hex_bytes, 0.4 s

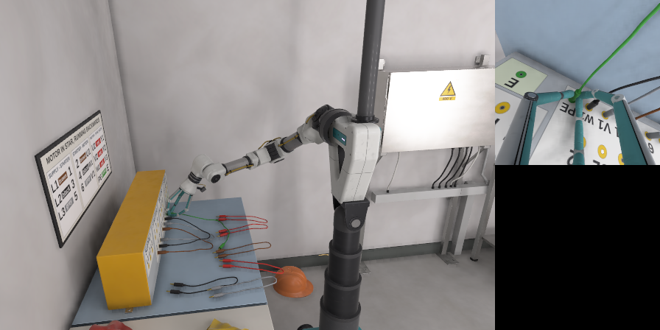R -380 765 1375, -59 81 -4, 7 0 -100, 6, tips 0 -14 198, 6 5 197, -2 5 196. Base. Camera 1675, -1 36 93, 100 3 0

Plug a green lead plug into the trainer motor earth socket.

79D81084481280D81DD7D8008008008008008007E27F1808800800800
